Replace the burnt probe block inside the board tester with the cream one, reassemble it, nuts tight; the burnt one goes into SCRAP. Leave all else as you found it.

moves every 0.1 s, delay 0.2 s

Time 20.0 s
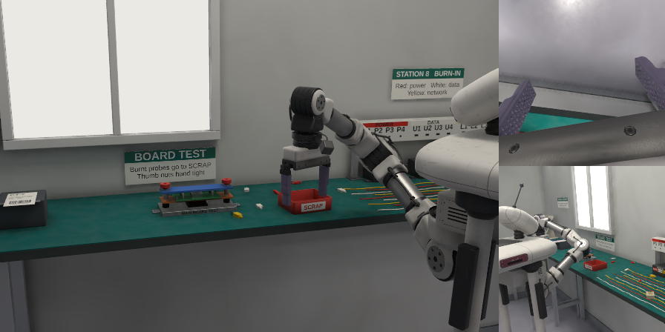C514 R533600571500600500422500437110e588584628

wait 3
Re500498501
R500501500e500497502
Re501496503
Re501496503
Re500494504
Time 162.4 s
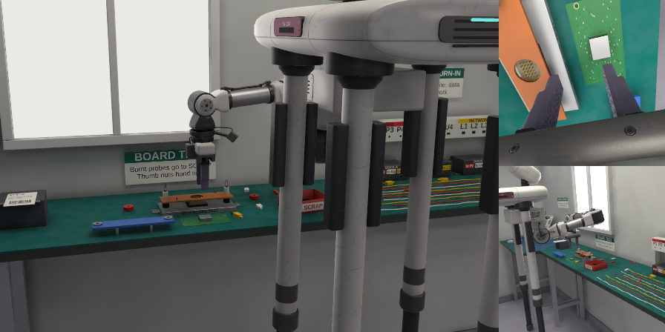C514 R469609630499600501528501404045e553544661

R502515496
R500508499
hold
hold
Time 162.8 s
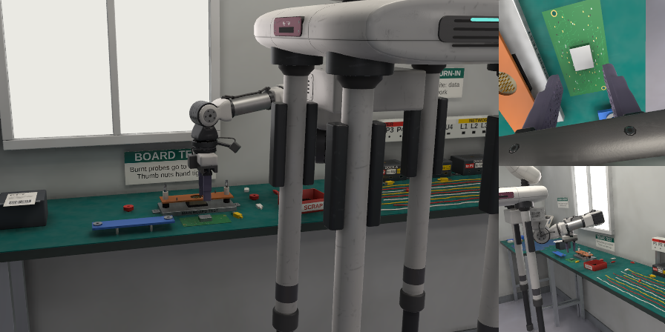C514 R470616625499600500528500404045e552546662

hold
R500505501
R500512501
R500521500500500499500
R500526499
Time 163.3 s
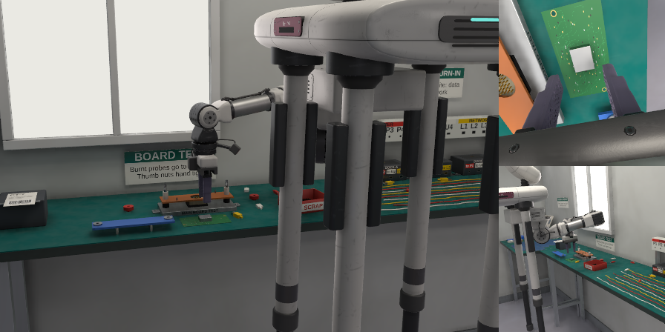C514 R470616625499600500528500404045e552547662

R500525500e497509502
R500521500
R500516501
R500513500
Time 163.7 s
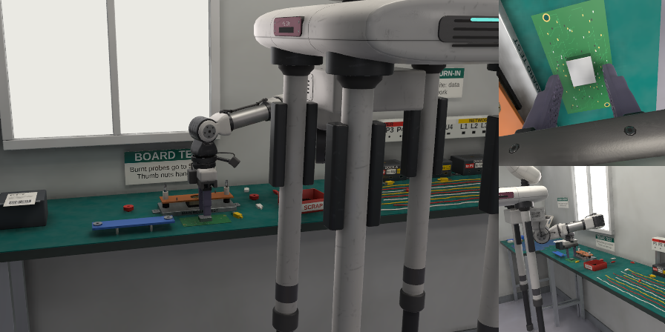C514 R470627625500600500528500404045e550552663

hold
R500503500
hold
R500500500500500500460
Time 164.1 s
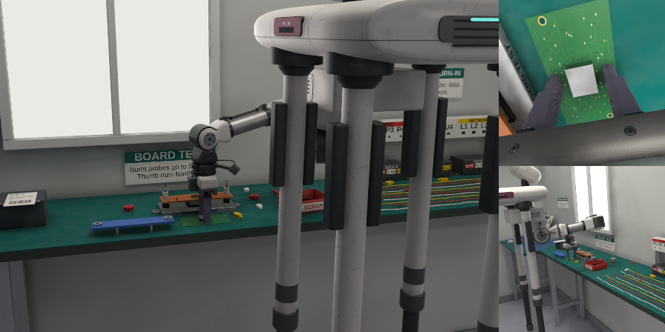C514 R470631625500600500528500404045e550554663

R500500500500500500460
R500500500500500500460
hold
R500500500500500500466
hold
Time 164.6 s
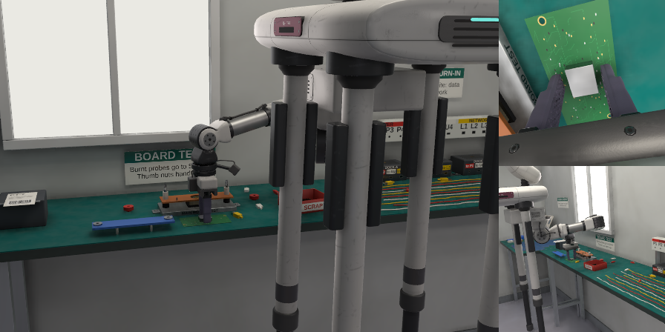C514 R470631625500600500528500404034e550554663

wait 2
R500495500
R500489500
R500480500
R499473500
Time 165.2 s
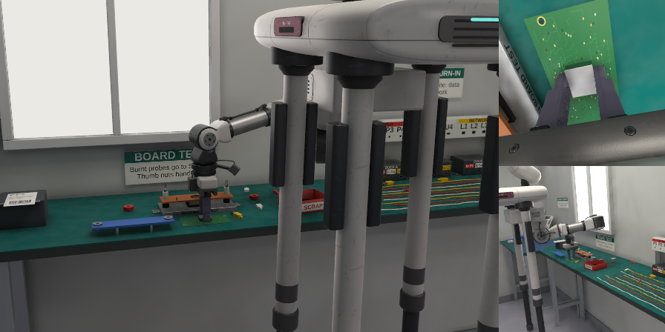C514 R470631625500600500528500404027e550554663

R498464504e504480497
R497459510e506478496
R494461521e506481496
R491470530e505490498
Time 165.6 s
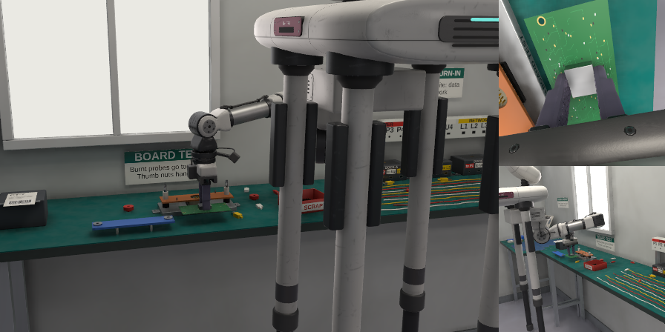C514 R470620626500600500528500404027e551549663

R488481540e502496499
R487491544e499500500
R488502541
R490512532
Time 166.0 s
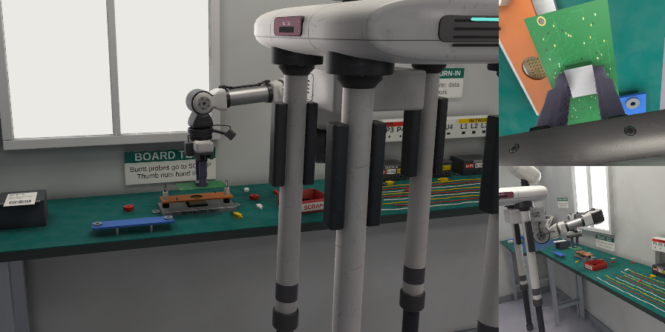C514 R467608635500600500528500404027e553544661

R493521520
R496524511
R498520505
R500514502
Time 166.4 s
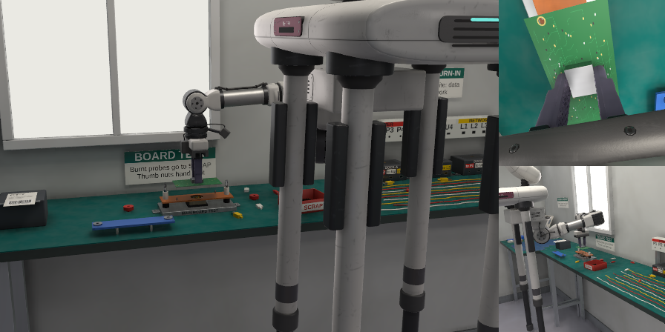C514 R462611650500600500528500404027e551547662

hold
hold
hold
R500503500e500499500
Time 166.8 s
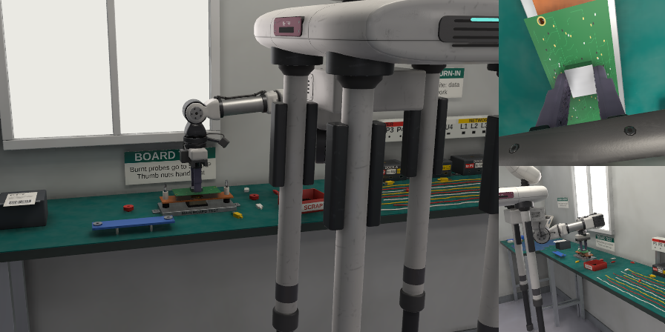C514 R462618652500600500528500404027e551551663

R500507500e499500500
R500509500
R500509500
hold
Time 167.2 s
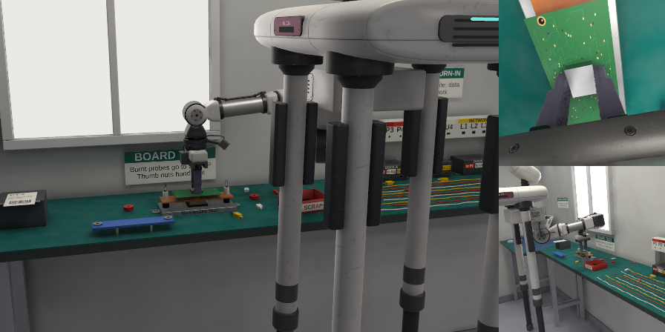C514 R462619652500600500528500404027e551551663

R500502500
hold
hold
R500500500500500500514
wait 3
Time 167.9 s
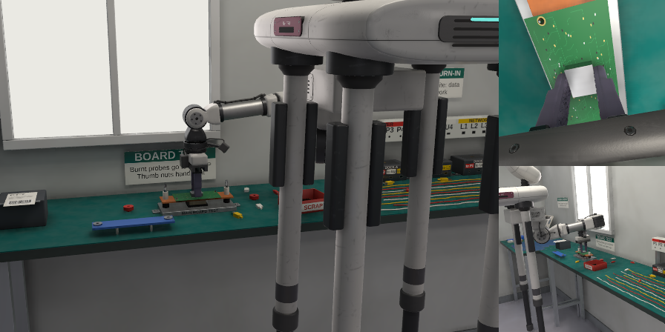C514 R462621652500600500528500404027e551552663

hold
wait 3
R500493500
R500485499500500500525
R498476497
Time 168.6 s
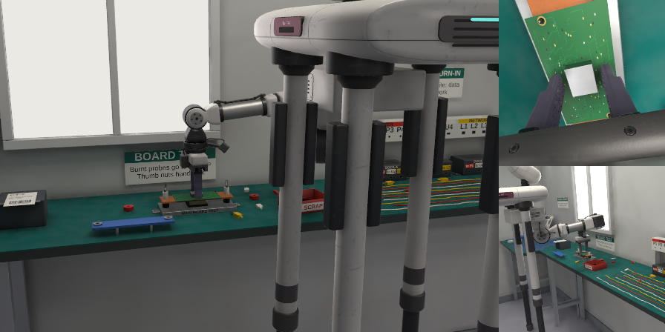C514 R462621652500600500528500404041e551552663

R494473493e495486498
R484476481e482484497
R475481470
R468487460
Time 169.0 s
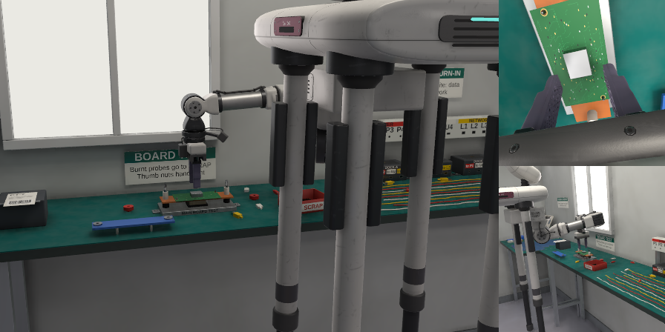C514 R460612650500600500528500404053e550549662

R465490457e457494494
R464491455e454493491
R464491455e453493488
R464492455e454495486
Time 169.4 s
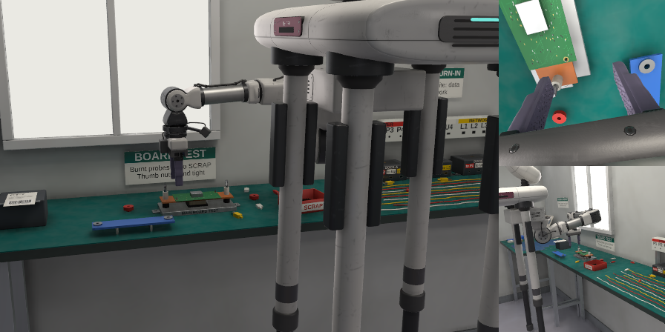C514 R448607634500600500528500404066e536545661

R464492455e454496483
R465493457e456496481
R468497460e460499481
R475507469e469504485
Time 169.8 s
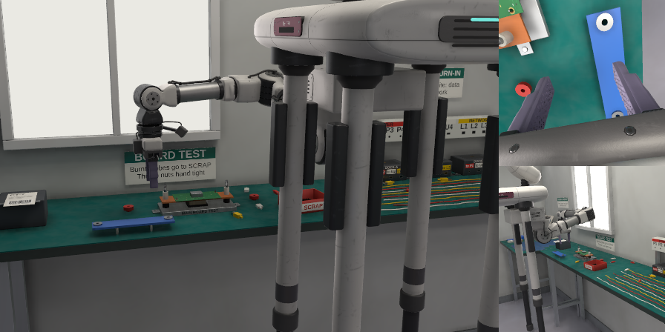C514 R435604619501600500528500404066e517542655

R484518480e480509491
R492520491
R497515497
R500508500
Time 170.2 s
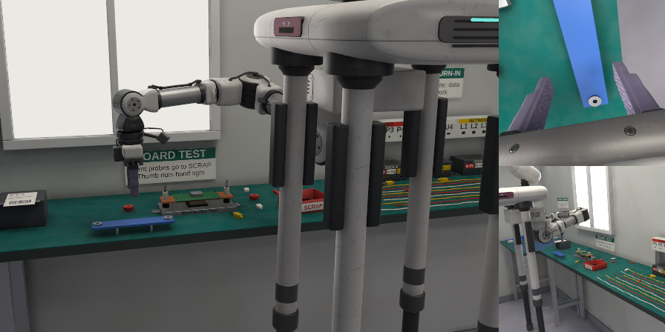C514 R424607605501600500528500404066e503543649

hold
hold
hold
R500506500
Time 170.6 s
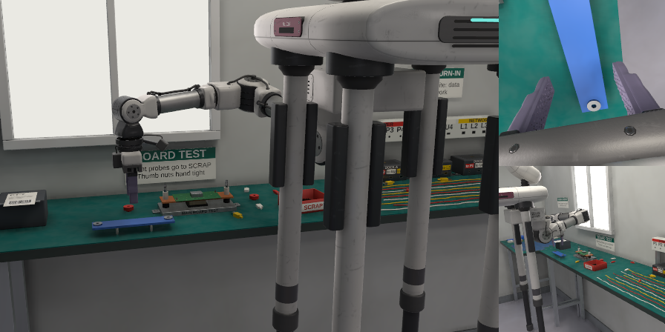C514 R424610605500600500528500404066e502545649

R500515500
R500527500
R499533500e498515502
R500532500e498512501
R500526500500500501500
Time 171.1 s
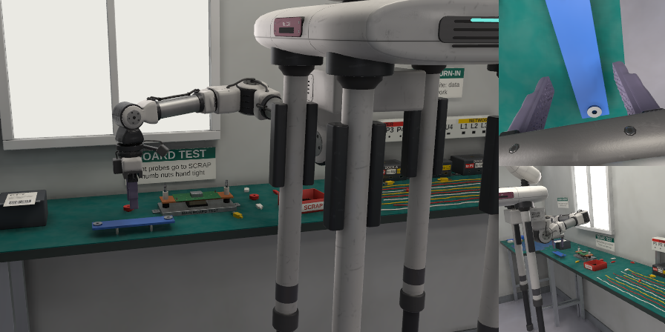C514 R424614605501600500528500404066e502548649

R500520499
R500516500
R500509500
hold
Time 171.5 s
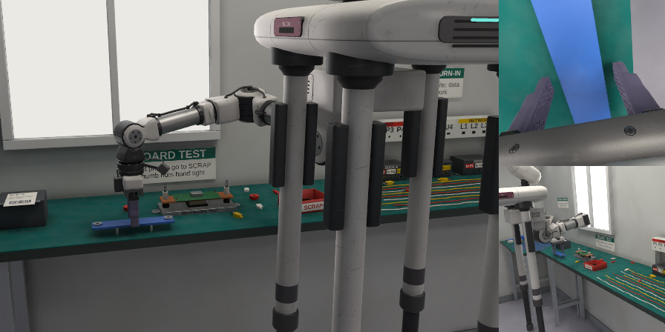C514 R424627605500600500528500404066e501553650

hold
R500500500500500500460
R500500500500500500460
R499500500500500500460
hold
R500500500500500500460
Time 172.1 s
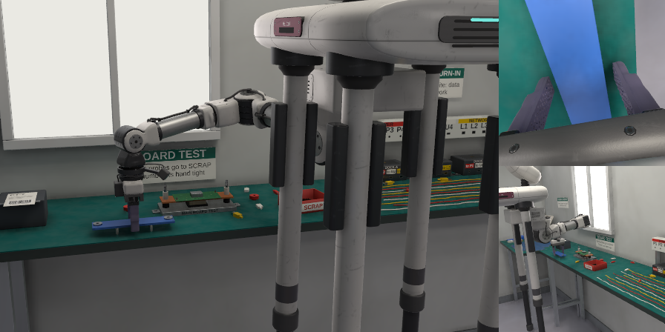C514 R424629605500600500528500404066e501555650

R500500500500500500460
R500500500500500500490
R500500500500500500490
R500500500500500500490
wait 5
R500495500
R501488501
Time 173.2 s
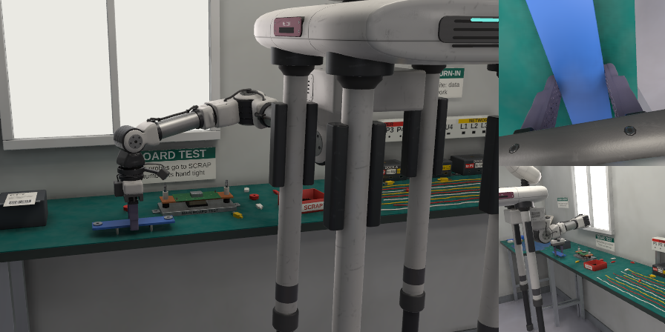C514 R424629605500600500528500404047e501555650

R502478503
R505471506e507484502
R512468514e516480506
R519468523e527480511
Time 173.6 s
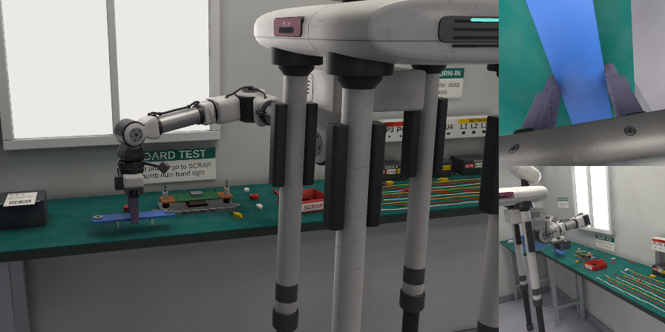C514 R424623606500600500528500404047e502553650

R527475533e536486515
R531481539e542492517
R533485542e545493516
R534486542e545493513
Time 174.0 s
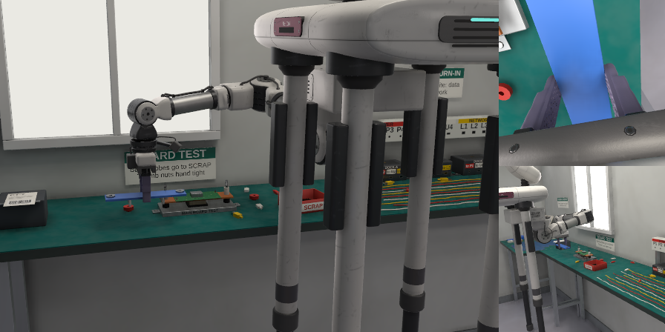C514 R433612616499600500528500404047e512546654

R534485542e545493510
R534486542500500499500e544495508
R533486541e541494505
R532488539
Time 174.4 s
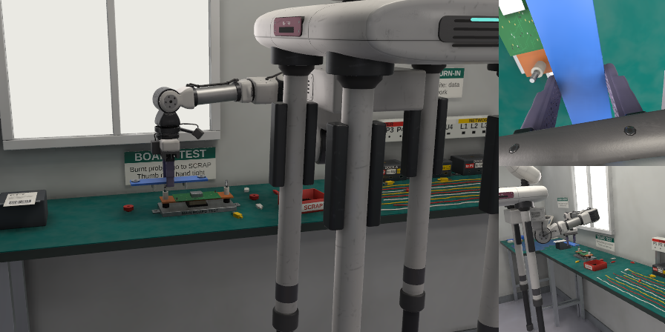C514 R446606632499600500528500404047e530543659

R528495534
R523505529
R515516519
R509523511e510510502
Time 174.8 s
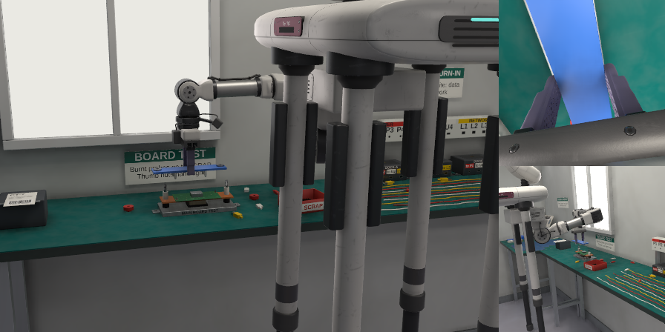C514 R458603647500600500528500404047e546542661

R504521505e504509502
R502515502e501505501
R500507500
hold
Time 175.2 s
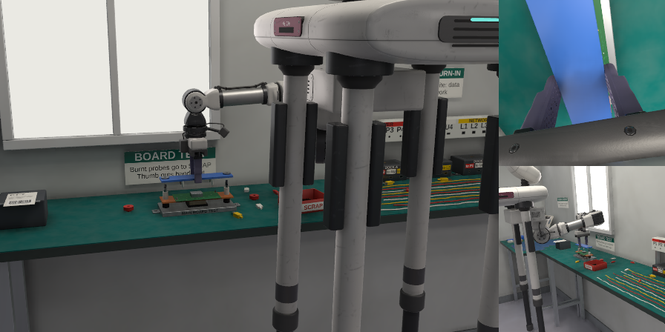C514 R462610652500600500528500404047e551546662

hold
R499502500
R499506501
R499509501
R500509500
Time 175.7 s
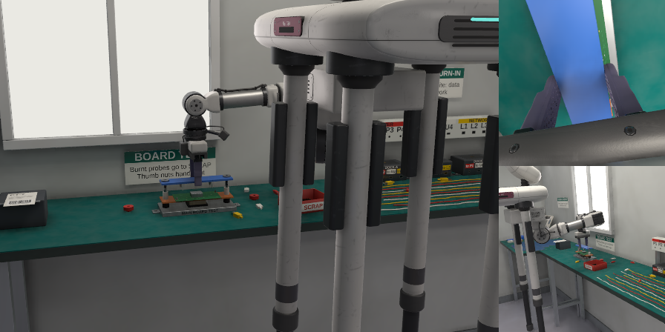C514 R462612652500600500528500404047e551547662

R500509500
R500509500
R500509500
R500508500
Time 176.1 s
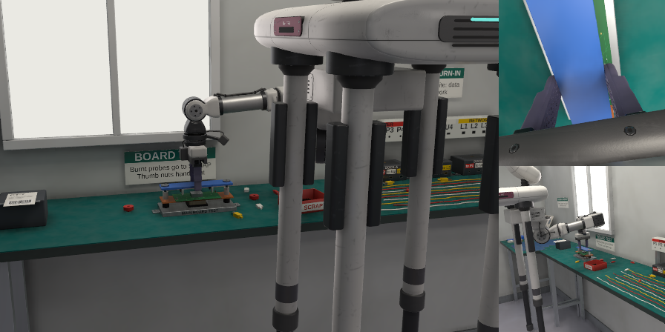C514 R461616652500600500528500404047e551549663

hold
hold
R500501500
hold
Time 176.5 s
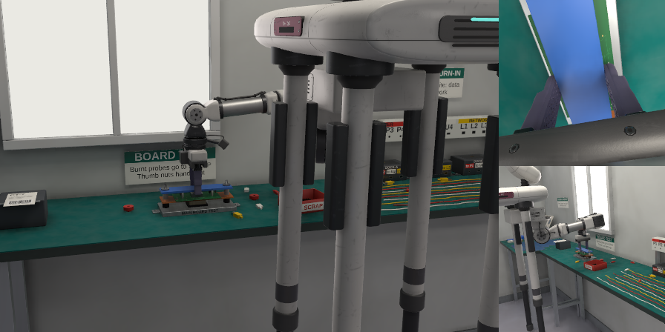C514 R461619652500600500528500404047e551551663

hold
R500501500500500500514
hold
hold
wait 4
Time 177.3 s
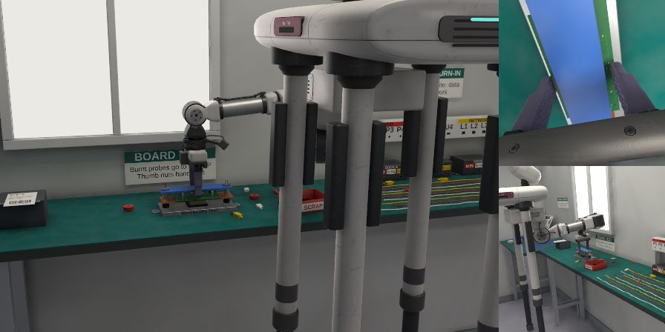C514 R461619652500600500528500404061e551551663

hold
R500493500
R501486500500499500485e499489498
R501479501500496500500
R504477502500491500500
R512478506500484500500
R522481512500477499500
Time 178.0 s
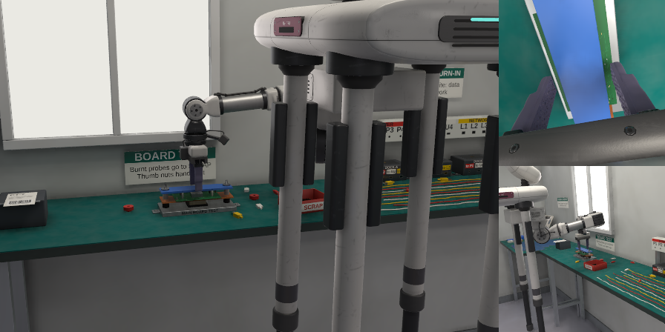C514 R462614652500600500530500405061e551548662

R534488519500471499500
R542495524500469499500e542504495
R546500526500468500500e548505492
R547501526500467499500e546505490
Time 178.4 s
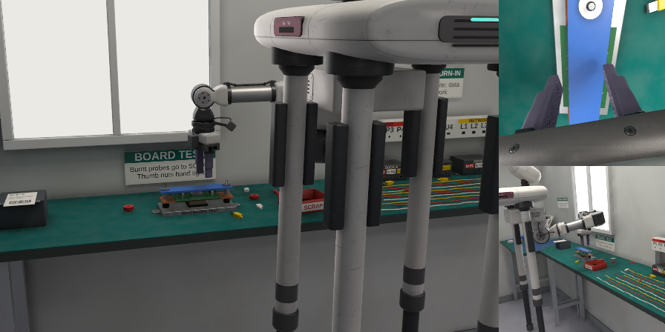C514 R470606656500600500556500417046e560547662

R548500526500467499500e545508488
R547501526500467499500e541509487
R543507524499468500500e537513487
R537515521500470499500e529515489
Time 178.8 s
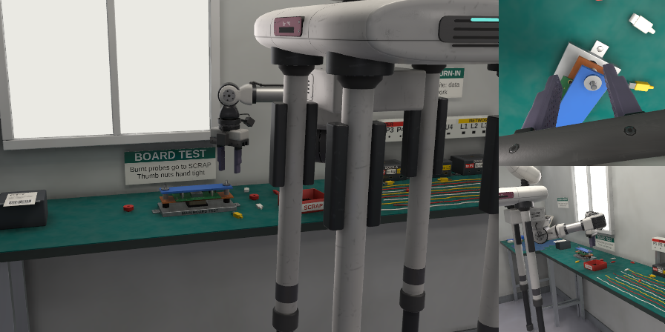C514 R486606665500600500584500445046e578549658

R526525514500476499500e521517492
R515529508500483499500e511515496
R506524503500490500500
R502515502
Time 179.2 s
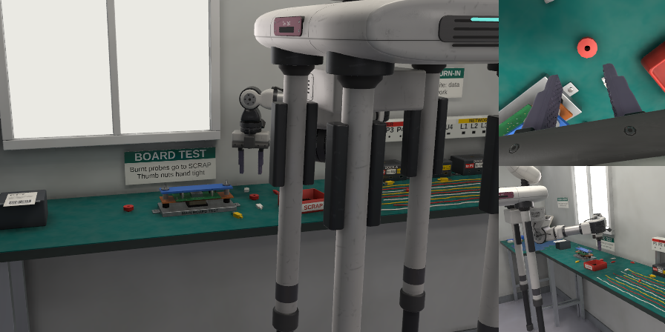C514 R503612675500600500599500488046e591555653

R500507500
hold
hold
R500507500
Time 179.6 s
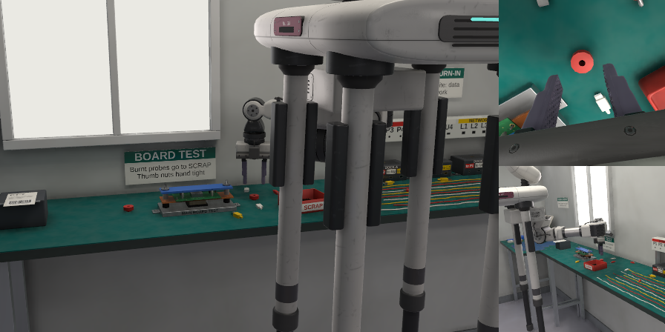C514 R505619675500600500600500497046e592559653

R500516500
R500523500500499500500
R500524500
R500521500
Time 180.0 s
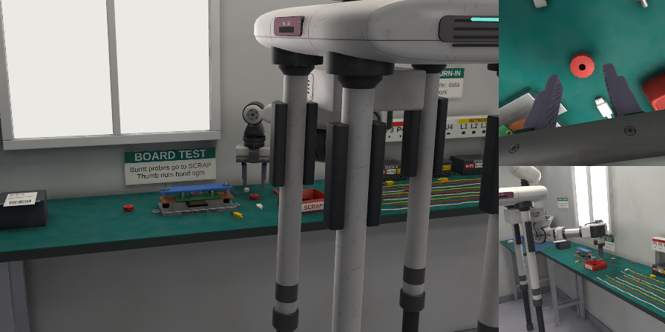C514 R505622675500600500600500497046e592561653

R501517500
R500510499
hold
R500501500
